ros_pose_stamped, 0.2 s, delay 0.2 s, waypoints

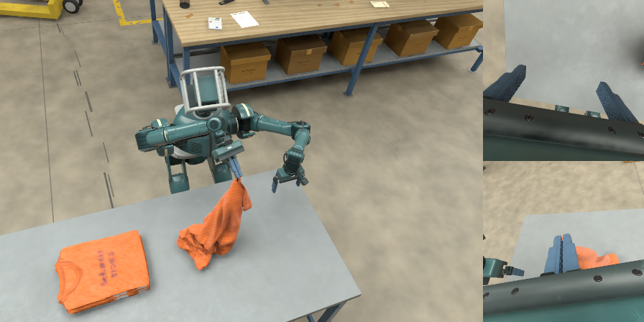R 530 -19 1269, 80 18 -58, 21 -98 -1, 2. L 506 239 1055, 0 0 -100, 0 -100 0, 110. Base. Camera 1332 -424 2407, -58 30 -76, 36 93 9
right_pose: {position: {x: 0.5301, y: -0.0188, z: 1.2691}, orientation: {x: -0.883, y: -0.093, z: -0.457, w: 0.053}}
right_gripper: {position: 0.0018}
left_pose: {position: {x: 0.5057, y: 0.2386, z: 1.0547}, orientation: {x: -1.000, y: 0.000, z: 0.000, w: 0.000}}
left_gripper: {position: 0.1100}
base: {forward: 0.0000, left: 0.0000, turn_left: 0.000}

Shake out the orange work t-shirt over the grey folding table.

right_pose: {position: {x: 0.5312, y: -0.0133, z: 1.3156}, orientation: {x: -0.856, y: -0.104, z: -0.502, w: 0.068}}
right_gripper: {position: 0.0004}
left_pose: {position: {x: 0.5056, y: 0.2387, z: 1.0547}, orientation: {x: -1.000, y: 0.000, z: -0.001, w: 0.000}}
base: {forward: -0.0004, left: 0.0000, turn_left: 0.000}
